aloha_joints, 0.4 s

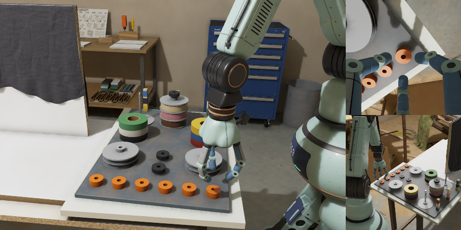R joints -31 26 121 -7 28 -69, 344 213 130, -1 0 -100, -27 96 0, 43, tips 0 -30 147, 25 14 147, -25 15 146. Torso joints 301. Base. Camera 411 840 554, 6 -91 -41, -100 -7 2
[-0.538, 0.453, 2.114, -0.115, 0.494, -1.204, 0.30, 0.000, -0.030, 0.147, 0.025, 0.014, 0.147, -0.025, 0.015, 0.146, 0.301, 0.000, 0.000, 0.000]

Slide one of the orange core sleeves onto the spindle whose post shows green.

[-0.537, 0.461, 2.115, -0.112, 0.482, -1.207, 0.30, 0.000, -0.030, 0.147, 0.025, 0.015, 0.147, -0.025, 0.015, 0.147, 0.301, 0.000, 0.000, 0.000]
